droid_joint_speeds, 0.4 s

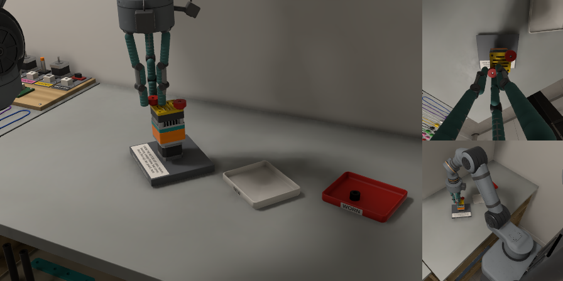R joints 4 -1 30 105 -14 53 161, 578 -32 142, -1 0 -100, 3 -100 0, 23. Torso joints 817. Base. Camera -217 -584 535, 78 42 -46, 46 -89 -3

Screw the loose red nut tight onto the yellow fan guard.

[0.18, -0.26, 0.01, -0.01, -0.02, 0.00, -1.43, 0.70, 0.000, 0.000, 0.000, 0.000]
